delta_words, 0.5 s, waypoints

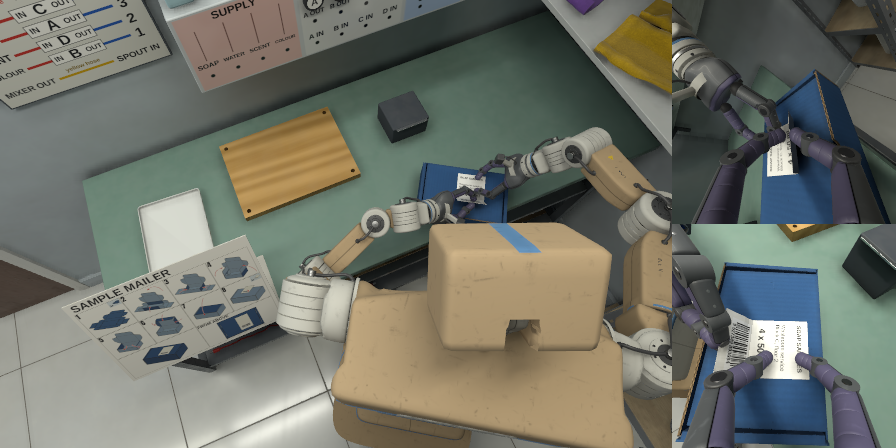R 348 1084 553, -57 81 12, 18 -2 98, 25, tips 0 -21 147, 0 21 147. L 315 1062 490, 82 44 37, -14 78 -61, 3, tips 0 14 144, 0 -5 144. Base. Camera 1173, -4 93 38, 100 4 0

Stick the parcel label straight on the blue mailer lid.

R down 13 near 2 tipaway 1 cw 1 tipright 1 open 1t500501499i500502501 L down 1 near 2 tipnear 14 tipleft 3 open 1t500501501i500500500 B500500500
